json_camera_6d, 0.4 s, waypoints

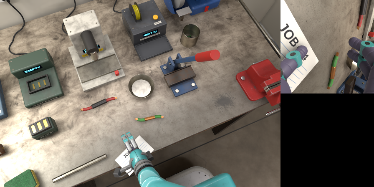R -38 177 833, -35 -40 85, -30 -81 -51, 55, tips 0 -34 122, 10 35 123, -10 35 123. Camera 880, 0 -37 -93
{"arm": {"position": [-0.038, 0.177, 0.833], "rotation": [-0.885, 0.435, -0.167, -0.302, -0.808, -0.505], "gripper": 0.055, "thumb": [0.000, -0.034, 0.122], "index": [0.010, 0.035, 0.123], "middle": [-0.010, 0.035, 0.123]}}

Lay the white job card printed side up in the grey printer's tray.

{"arm": {"position": [-0.041, 0.172, 0.829], "rotation": [-0.885, 0.436, -0.164, -0.303, -0.807, -0.507], "gripper": 0.033, "thumb": [0.000, -0.024, 0.123], "index": [0.010, 0.022, 0.123], "middle": [-0.010, 0.022, 0.123]}}
